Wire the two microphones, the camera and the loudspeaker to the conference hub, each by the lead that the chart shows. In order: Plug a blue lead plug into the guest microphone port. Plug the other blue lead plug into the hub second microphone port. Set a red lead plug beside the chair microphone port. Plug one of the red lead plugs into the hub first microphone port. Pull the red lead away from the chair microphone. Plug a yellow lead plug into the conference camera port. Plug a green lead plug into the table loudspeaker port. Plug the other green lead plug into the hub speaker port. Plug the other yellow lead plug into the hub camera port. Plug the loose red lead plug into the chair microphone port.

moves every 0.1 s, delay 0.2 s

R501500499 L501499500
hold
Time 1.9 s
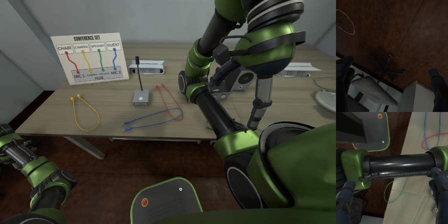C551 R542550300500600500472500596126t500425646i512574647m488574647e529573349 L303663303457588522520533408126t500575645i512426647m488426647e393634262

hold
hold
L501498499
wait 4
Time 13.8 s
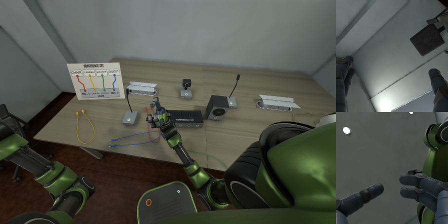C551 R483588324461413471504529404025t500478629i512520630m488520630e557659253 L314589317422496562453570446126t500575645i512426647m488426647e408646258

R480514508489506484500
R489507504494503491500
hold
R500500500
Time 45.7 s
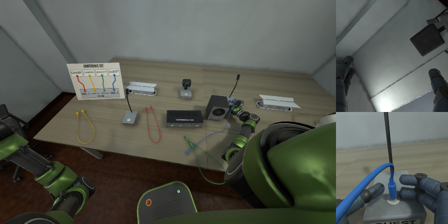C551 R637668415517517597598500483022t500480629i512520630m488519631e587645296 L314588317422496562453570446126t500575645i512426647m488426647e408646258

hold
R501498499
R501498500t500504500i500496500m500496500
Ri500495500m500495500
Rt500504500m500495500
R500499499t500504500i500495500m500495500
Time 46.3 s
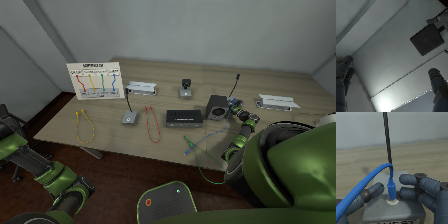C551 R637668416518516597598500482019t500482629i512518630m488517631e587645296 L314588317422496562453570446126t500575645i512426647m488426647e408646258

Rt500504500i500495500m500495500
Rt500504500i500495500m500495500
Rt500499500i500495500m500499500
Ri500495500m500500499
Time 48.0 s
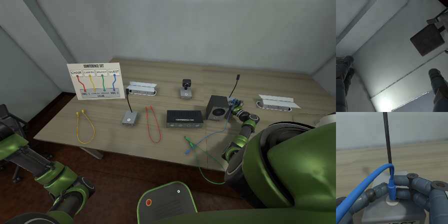C551 R638668416518515597598499482005t500488628i512508630m488511630e588644297 L314589317422496562453570446126t500575645i512426647m488426647e408646259

R500511498i500492496m500491496
hold
R500511500
R499511500
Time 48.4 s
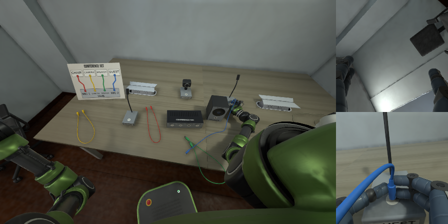C551 R638668416518516597598500482005t500488628i512508630m488511630e588644297 L314589317422496562453570446126t500575645i512426647m488426647e408646259

hold
R498509498
R499506497
R500506496
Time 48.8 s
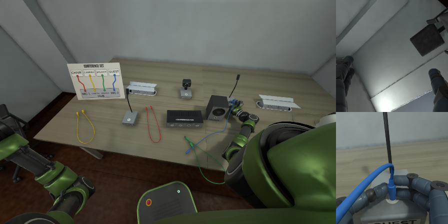C551 R638669416518516597598500482004t500488628i512508630m488511630e588644297 L314589317422496562453570446126t500575645i512426647m488426647e408646258

hold
R500506497
R499504498
R499501498
R499499498
R499497498
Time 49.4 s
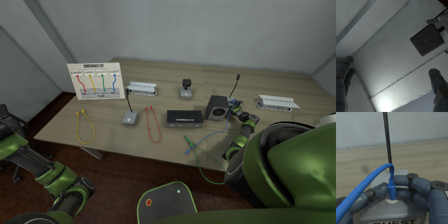C551 R638669416518517597598500482004t500488628i512508630m488511630e588644297 L314589317422496562453570446126t500575645i512426647m488426647e408646258

hold
R500497498
hold
hold
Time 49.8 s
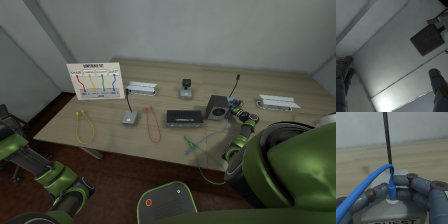C551 R637669416518517597598500482004t500488628i512508630m488511631e587645296 L314588317422496562453570446126t500575645i512426647m488426647e407646258

Rt500505497i500496498m500495498
Rt500501500i500499500m500499500
Rt500499500i500501500m500501500
R499497498t500498500i500503500m500503500
Rt500497499i500504499m500504499
Rt500492500i500511500m500508500
Rt500491500i500510500m500508500
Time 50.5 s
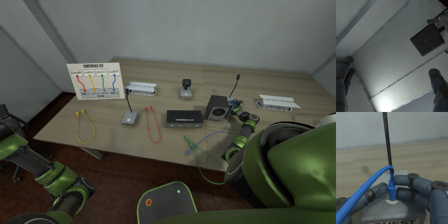C551 R637668415518517597598500482010t500485629i512511630m488514631e587645296 L314588317422496562453570446126t500575645i512426647m488426647e408646258

Rt500495501
Ri500504500
hold
R500499498
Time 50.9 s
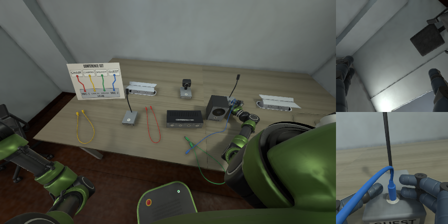C551 R637669415518517597598500482026t500478629i512521630m488521631e587645296 L314588317422496562453570446126t500575645i512426647m488426647e408646258

R499498495
R499497491
R499495486
R500493480
R502491473
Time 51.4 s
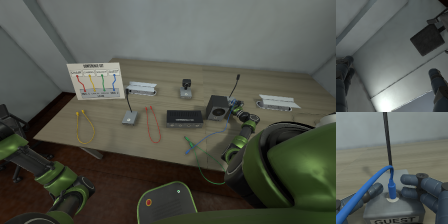C551 R637668414518517597598500482027t500478629i512521630m488522631e586646294 L314588317422496562453570446126t500575645i512426647m488426647e408646258

R506490467
R509490463
R512488462
R513486464
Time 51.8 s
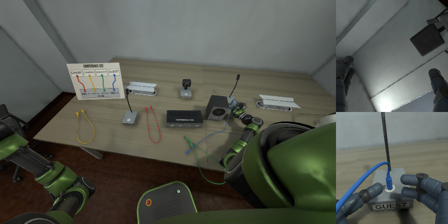C551 R638665404518517597598500482027t500478629i512521630m488522631e583650287 L314588317422496562453570446126t500575645i512426647m488426647e408646258

R512479468
R510471474
R507462482
R504454489
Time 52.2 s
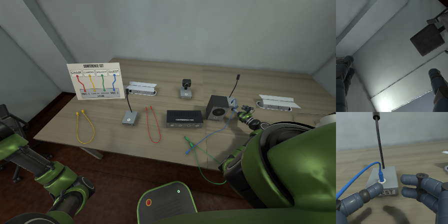C551 R643659392518517597598500482027t500478629i512521630m488522631e582652281 L314588317422496562453570446126t500575645i512426647m488426647e408646258

R502450495
R500452498
R500461499
R500471499
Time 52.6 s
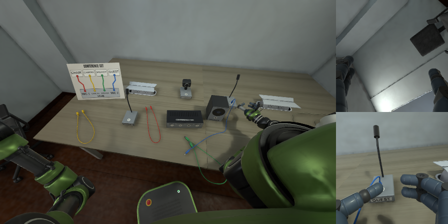C551 R644644388518517597598500482027t500478629i512521630m488522631e584651281 L314588317422496562453570446126t500575645i512426647m488426647e408646258

R500482499
R500491499
hold
hold
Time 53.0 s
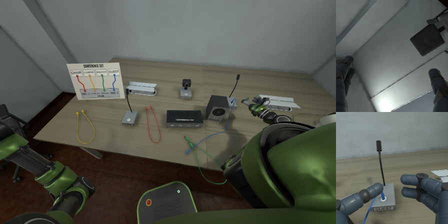C551 R644634388518517597598500482027t500478629i512521630m488522631e585650282 L314588317422496562453570446126t500575645i512426647m488426647e408646258

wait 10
R500497499 L500498499
R500493499e501494501 L500494499e500494500
R500486499e500487501 L500487499e500487500
R500479499e500479501 L500479499e500480500
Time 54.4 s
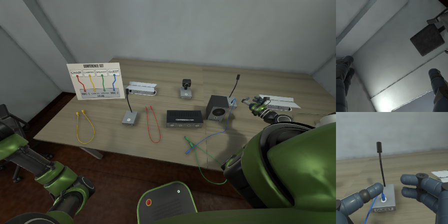C551 R644634388518517597598500482027t500478629i512521630m488522631e585650282 L314588317422496562453570446126t500575645i512426647m488426647e407645258

R500473499e501475501 L500473498e499475501
R499469499e501473501 L500469498e497472502
R499469499e501473501 L500469498e497472502
R499471499e501474501 L500472499e499473502
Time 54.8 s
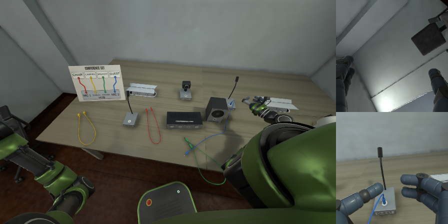C551 R644633388518517597598500482027t500478629i512521630m488522631e585649283 L314588317422496562453570446126t500575645i512426647m488426647e407644259

R500473499e501474501 L500474499e500474501
R500474499e501474501 L500475499e500475500
R500474499e501474501 L500475499e500475500
R500475499e500475500 L500475499e500475500
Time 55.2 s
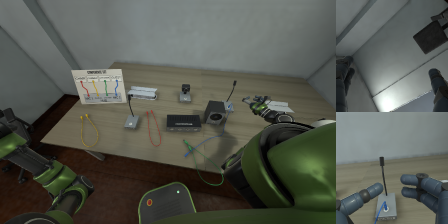C551 R644632388517517597598500482027t500478629i512521630m488522631e586649283 L314587317422496562453570446126t500575645i512426647m488426647e407644259

R500475499e500475500 L499475499e500475500
R500475499e500475500 L499475499e500475500
R500474498e501475500 L500474498e500475500
R500475498e500475500 L500475498e500475500
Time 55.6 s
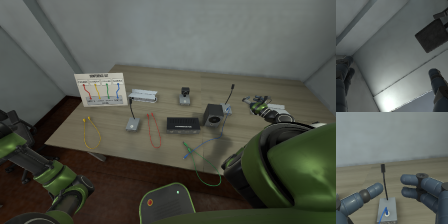C551 R644632388518517597598500482027t500478629i512521630m488522631e586649283 L314587317422496562453570446126t500575645i512426647m488426647e407644259

R500475498e500475500 L500476498e501476500
R500479499e499475500 L500479499e503477498
R500485499e499479500 L500485499e504482498
hold
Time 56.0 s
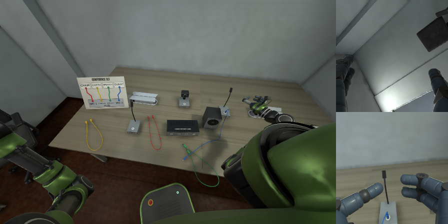C551 R644632388517517597598500482027t500478629i512521630m488522631e585649282 L314587317422496562453570446126t500575645i512426647m488426647e407644259

hold
hold
hold
hold
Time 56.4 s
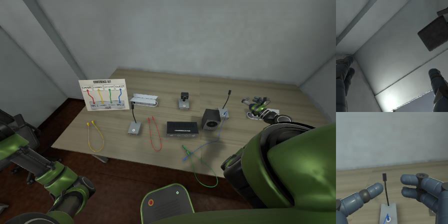C551 R644634388517517597598500482027t500478629i512521630m488522631e585650282 L314589317422496562453570446126t500575645i512426647m488426647e408646258

R499498499 L501500498t500499500i500501500m500501500
R495499499500499500500 L504504500502500498500t500491500i500509500m500509500
R489500499499497501500 L510511503504500496500t500488500i500512500m500512500
R480502500498495501500 L520521507507500492500t500489500i500511500m500511500
R471504501497494502500 L529531510510500489500t500489500i500511500m500511500
